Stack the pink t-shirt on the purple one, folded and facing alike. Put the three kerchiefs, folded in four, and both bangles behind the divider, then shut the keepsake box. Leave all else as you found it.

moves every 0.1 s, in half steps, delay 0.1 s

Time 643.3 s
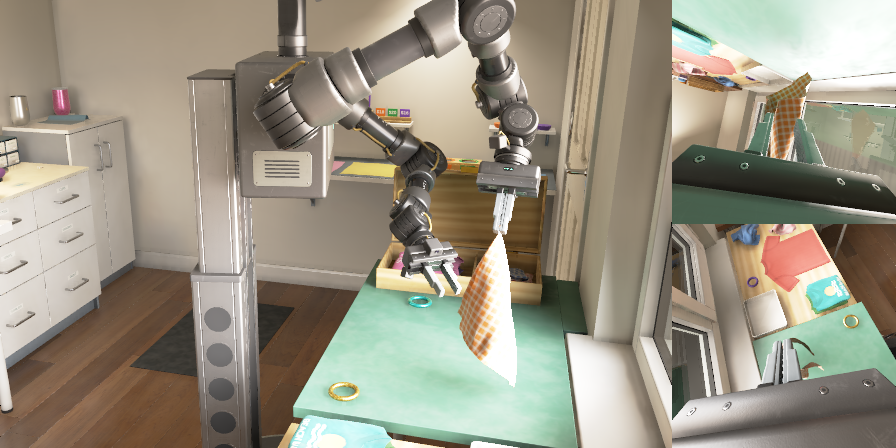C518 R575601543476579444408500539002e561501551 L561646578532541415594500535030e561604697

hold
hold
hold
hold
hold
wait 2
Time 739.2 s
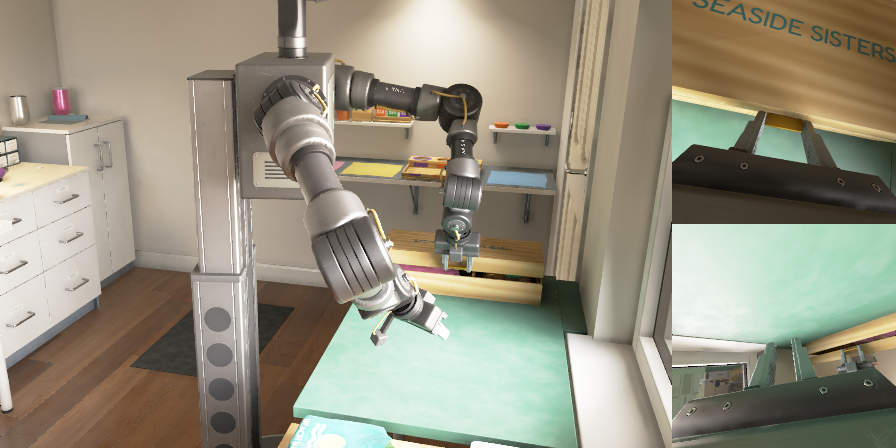C518 R554662563556567549434500575022e506587471 L581667663514584552597500474050e577562665

L500512498502500500500
L500512498
L500510500
L500508500500500500500
L500508498
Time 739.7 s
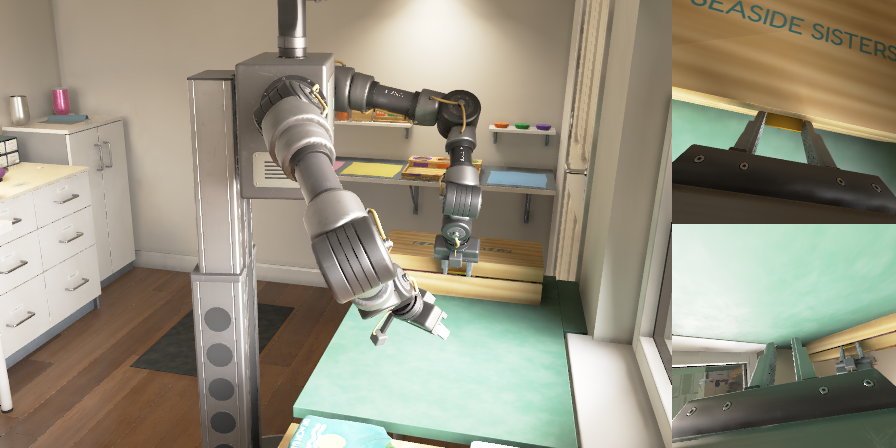C518 R554662563556567549434500575022e506587471 L581670663515583554596500474050e576566662

L500508498502500498500
L500508498
hold
hold
hold
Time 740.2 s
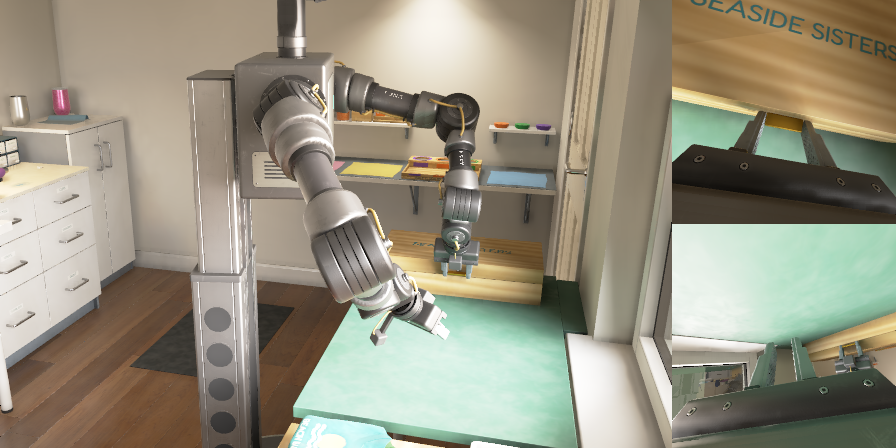C518 R554662563556567549434500575022e506587471 L581671663515582555596500474050e575567661

hold
hold
L500506498498500500526
hold
hold
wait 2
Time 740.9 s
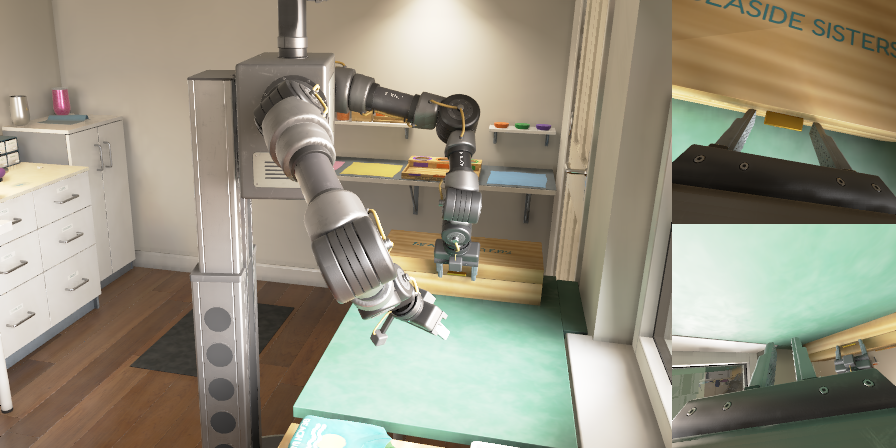C518 R554662563556567549434500575022e506587471 L581672663515582555596500474076e575568661

hold
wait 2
L498498498
L496494496
L497490490498500500500
L496486485496500502500e501482492
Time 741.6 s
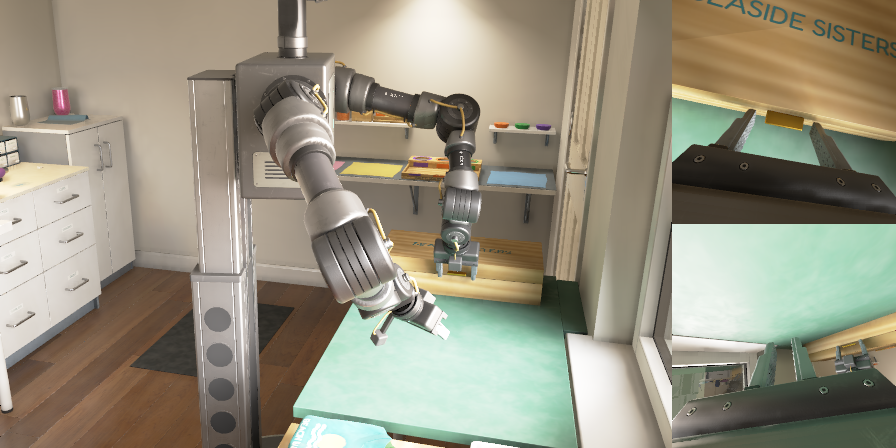C518 R554662563556567549434500575022e506587471 L581671662515582555597500474076e575567661

L494484481496500502500
L494482481496500502500
L491480477494500501500
L491472475492500501500
L489468471490500503500
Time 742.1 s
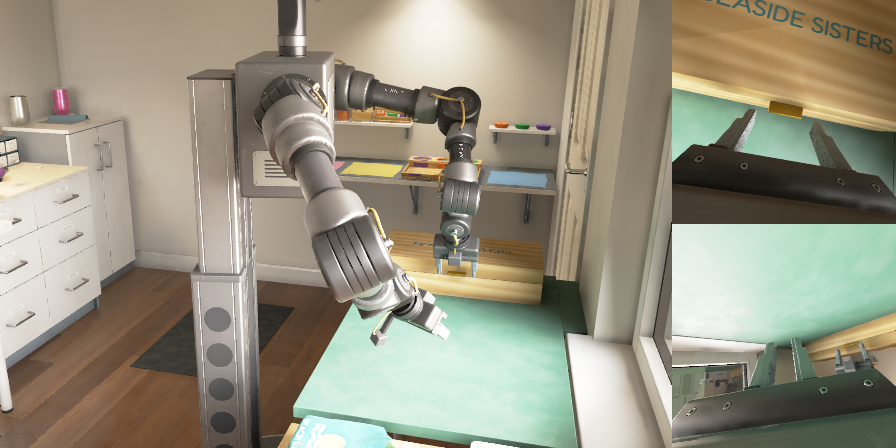C518 R554662563556567549434500575022e506587472 L580667658514584552596500474076e576563660

L486464466488500503500
L484462464486500502500
L484460464484500500500e505452509
L486460464484500500500e504446498
L484458464486502502500e500446498
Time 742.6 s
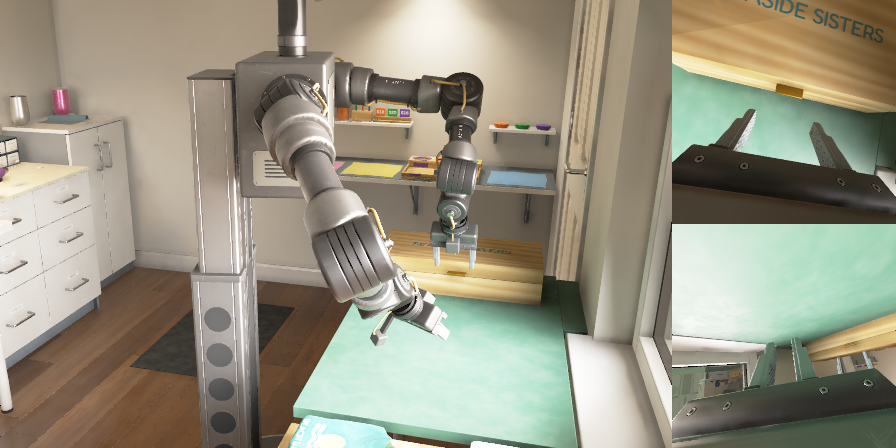C518 R554662563556567549434500575022e506587472 L576657648514591540596497474076e577550661

L484458464486502502500e500450502
L484458464486500502500
L486464468486500502500
L487468472488500503500
L490478481492500501500
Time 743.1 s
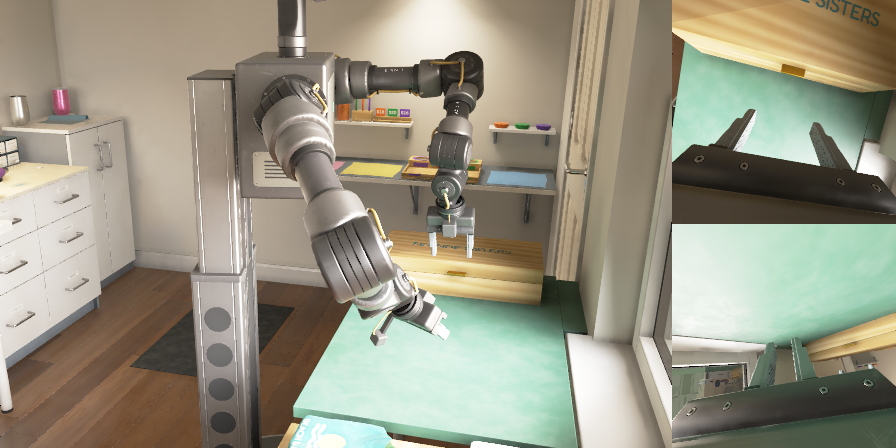C518 R554662563556567549434500575022e506587471 L572647639513595528596495473076e577540663

L493486487494500501500
L499494494
hold
hold
hold
